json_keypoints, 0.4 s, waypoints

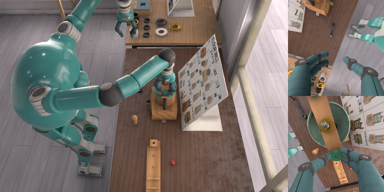R 595 -75 242, 0 0 -100, 97 -26 0, 18, tips 0 -18 145, 12 16 146, -12 18 146. L 387 245 350, -1 0 -100, -96 -29 1, 36, tips 0 26 145, 12 -26 147, -12 -26 146. Base. Camera 549 -874 1221, -5 62 -79, 100 3 -3
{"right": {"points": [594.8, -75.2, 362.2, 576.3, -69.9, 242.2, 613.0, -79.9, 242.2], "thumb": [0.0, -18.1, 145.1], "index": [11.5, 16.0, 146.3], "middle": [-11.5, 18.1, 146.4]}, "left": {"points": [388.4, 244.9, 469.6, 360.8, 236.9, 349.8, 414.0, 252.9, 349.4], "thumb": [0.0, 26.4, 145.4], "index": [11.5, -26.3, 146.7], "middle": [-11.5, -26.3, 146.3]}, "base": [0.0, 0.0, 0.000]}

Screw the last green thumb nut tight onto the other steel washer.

{"right": {"points": [595.9, -73.9, 362.1, 592.0, -62.7, 242.1, 599.9, -84.3, 242.0], "thumb": [0.0, 1.7, 136.6], "index": [11.5, 2.3, 140.6], "middle": [-11.5, 3.5, 140.6]}, "left": {"points": [388.6, 244.7, 469.5, 360.9, 236.7, 349.8, 414.2, 252.7, 349.3], "thumb": [0.0, 25.9, 145.2], "index": [11.5, -26.5, 146.5], "middle": [-11.5, -26.1, 146.4]}, "base": [0.0, -0.2, -0.001]}
